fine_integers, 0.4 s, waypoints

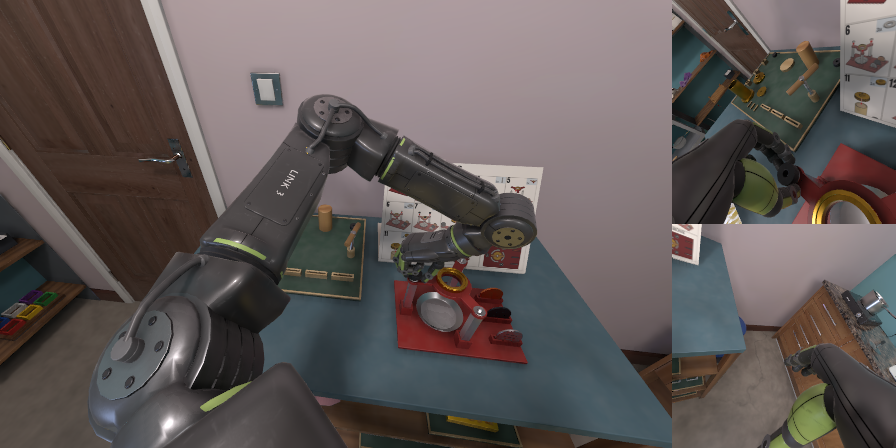R 423 -295 251, 0 0 -100, 100 0 0, 96, tips 15 -12 123, 21 106 124, 4 106 125, -13 107 122, -28 104 102. L 443 243 151, 0 0 -100, 30 -95 0, 21, tips 15 -27 125, 24 -64 126, 7 -64 126, -10 -40 66, -22 -39 59. Base. Head 51 38. Camera 77 66 574, 50 61 -62, 77 -63 0
42265,-29550,25105,-22204,-22195,5,9600,1495,-1202,12307,2111,10564,12424,395,10633,12533,-1254,10668,12163,-2815,10435,10223,44262,24275,15077,-31029,-4766,19,2125,1489,-2734,12483,2426,-6354,12573,670,-6364,12591,-968,-4024,6616,-2167,-3889,5940,0,0,0,8864,6647

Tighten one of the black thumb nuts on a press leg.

42264,-29552,25104,-22197,-22190,1,9600,1492,-1200,12307,2112,10562,12425,393,10631,12533,-1256,10666,12164,-2816,10434,10224,44302,24272,15083,-31359,-1249,45,438,1602,-4033,12156,2309,-5599,12390,570,-5880,12282,-966,-4029,6145,-2050,-4012,5597,-20,13,0,8860,6647
